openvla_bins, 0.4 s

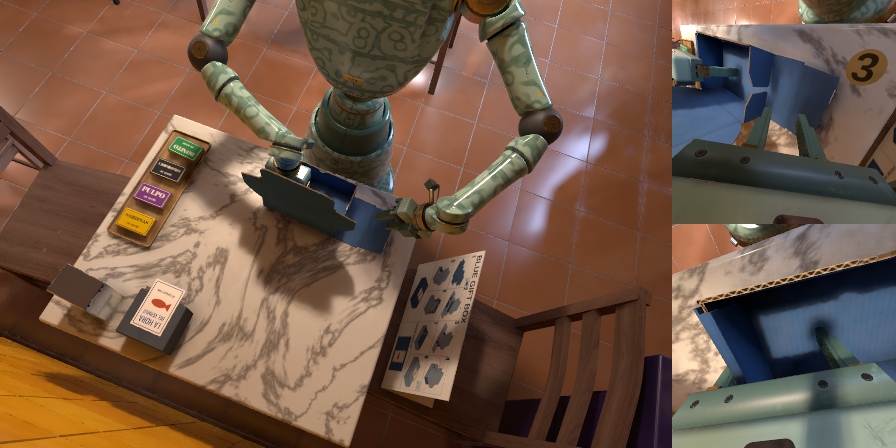R -132 -96 1223, -7 41 91, 91 39 -10, 85. L 127 -8 1136, -63 6 77, 66 56 50, 34. Base. Camera 1857, 8 -39 -92

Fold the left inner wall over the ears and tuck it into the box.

128 128 128 128 128 128 197 145 138 132 107 165 126 15 128 128 128
